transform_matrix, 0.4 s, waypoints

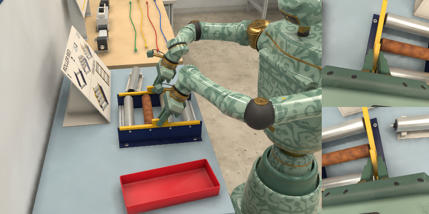R 539 -300 93, 45 -12 -88, -25 -97 0, 12. L 597 -81 92, 50 -13 -86, -25 -97 0, 12. Camera 936 873 879, -28 -77 -58, -94 35 -2
right matrix: 0.857 -0.250 0.451 0.539 -0.220 -0.968 -0.119 -0.300 0.466 0.003 -0.885 0.093; gripper: 0.012
left matrix: 0.828 -0.255 0.499 0.597 -0.220 -0.967 -0.129 -0.081 0.515 -0.003 -0.857 0.092; gripper: 0.012

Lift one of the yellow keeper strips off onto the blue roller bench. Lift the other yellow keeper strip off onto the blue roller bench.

right matrix: 0.875 -0.138 0.465 0.511 -0.121 -0.990 -0.066 -0.332 0.470 0.001 -0.883 0.118; gripper: 0.000
left matrix: 0.829 -0.254 0.499 0.606 -0.220 -0.967 -0.127 -0.044 0.515 -0.004 -0.857 0.119; gripper: 0.000
